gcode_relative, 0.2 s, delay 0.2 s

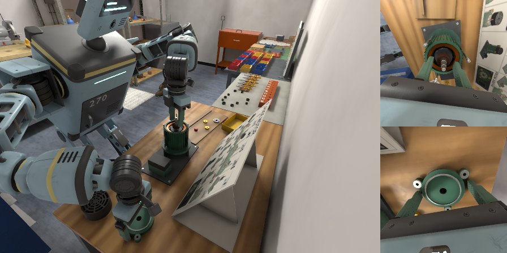R 560 -325 16, 0 1 -100, 12 -99 -1, 106. L 500 -5 174, -1 -2 -100, 93 -38 0, 46. Base. Camera 821 -518 579, -37 73 -58, 88 47 4

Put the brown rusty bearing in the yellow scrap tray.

T1 G91 G1 X-1.6 Y3.5 Z33.1 A4.2 B-0.7 C-6.5 S106.4
T2 G91 G1 X0.2 Y0.2 Z-5.7
